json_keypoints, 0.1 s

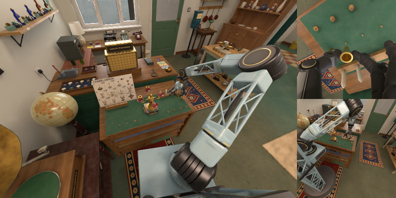R 687 -218 152, 0 0 -100, 34 94 0, 21, tips 0 -23 175, 30 95 176, 0 21 178, -30 102 174. Base. Head -8 49. Camera 18 193 909, 65 -9 -75, -14 -99 0
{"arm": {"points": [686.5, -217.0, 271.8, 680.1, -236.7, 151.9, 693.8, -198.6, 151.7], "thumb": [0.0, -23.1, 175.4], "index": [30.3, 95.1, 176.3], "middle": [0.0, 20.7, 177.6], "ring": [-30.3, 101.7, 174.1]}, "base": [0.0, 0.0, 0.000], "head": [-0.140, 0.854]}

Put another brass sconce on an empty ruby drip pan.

{"arm": {"points": [669.3, -207.8, 322.6, 664.8, -219.9, 202.6, 673.4, -195.5, 202.7], "thumb": [0.0, -9.8, 170.8], "index": [30.3, 95.5, 176.3], "middle": [0.0, -1.1, 168.8], "ring": [-30.3, 108.1, 169.9]}, "head": [-0.142, 0.854]}
